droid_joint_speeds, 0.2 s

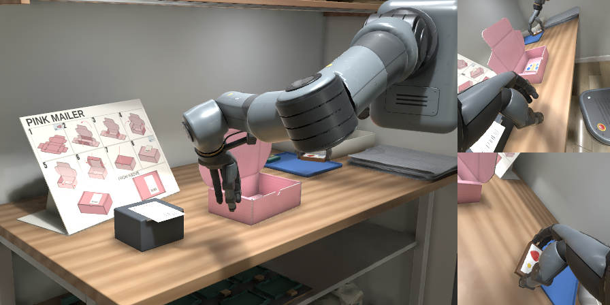R joints -27 90 -13 119 40 -24 44, 441 -422 880, -1 0 -100, 99 13 -1, 74, tips 17 1 124, 28 91 124, 6 91 124, -17 91 121. L joints 1 75 -22 131 89 -53 -26, 391 202 913, -16 -8 -98, -42 91 0, 31, tips 17 -23 124, 26 -71 125, 6 -71 125, -15 -71 121. Torso joints 717. Base. Camera -160 1202 1292, 48 -85 -23, -87 -49 1

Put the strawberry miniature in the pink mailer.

[-0.04, 0.31, -0.11, 0.35, 0.10, 0.30, -0.35, 0.38, 0.000, 0.000, 0.000, 0.000, 0.000, 0.000, 0.000, 0.000, 0.000, 0.000, 0.000, 0.000, -0.01, 0.00, 0.01, 0.00, 0.00, 0.00, 0.00, 0.67, 0.000, 0.000, 0.000, 0.000, 0.000, 0.000, 0.000, 0.000, 0.000, 0.000, 0.000, 0.000, 0.000, 0.000, 0.000, 0.00]
